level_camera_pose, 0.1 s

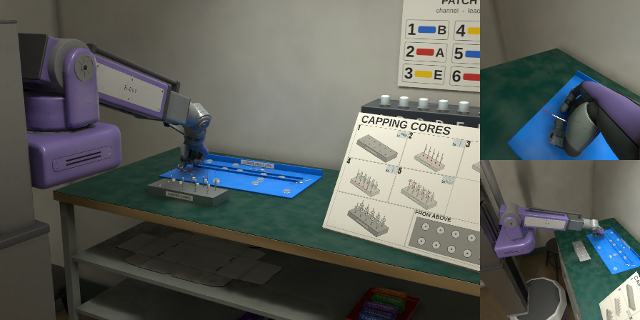R -182 528 1854, -35 94 2, 24 7 97, 2, tips 17 32 104, 18 63 105, 7 36 86, -9 31 78, -18 32 70. Base. Camera 1341, 0 26 97, 100 0 0
R455632713465594502524507597002t500500500i500500500m500500500r500500500l500500500 B500500500

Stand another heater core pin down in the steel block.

R455633713465594501521507597002r500500499
